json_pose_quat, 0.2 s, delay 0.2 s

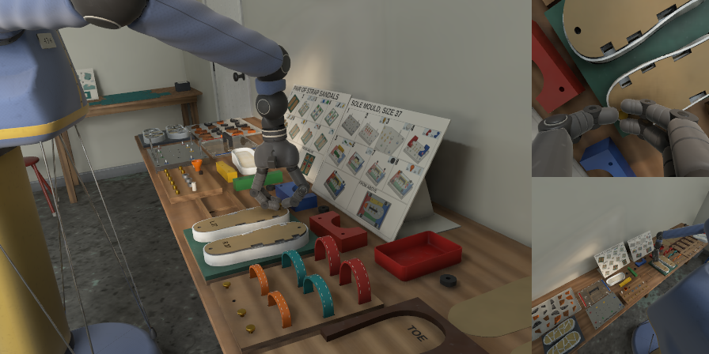R 742 -328 31, 0 0 -100, -96 28 0, 2, tips 0 -14 159, 15 10 160, -15 10 160. Base. Camera 672 -1404 474, 3 95 -32, 99 -7 -9
{"arm": {"position": [0.742, -0.328, 0.031], "rotation": [0.002, 0.599, -0.801, 0.001], "gripper": 0.002, "thumb": [0.000, -0.014, 0.159], "index": [0.015, 0.010, 0.160], "middle": [-0.015, 0.010, 0.160]}, "base": [0.000, 0.000, 0.000]}

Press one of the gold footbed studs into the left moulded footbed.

{"arm": {"position": [0.742, -0.329, 0.028], "gripper": 0.000, "thumb": [0.000, -0.012, 0.157], "index": [0.015, 0.008, 0.159], "middle": [-0.015, 0.009, 0.159]}}
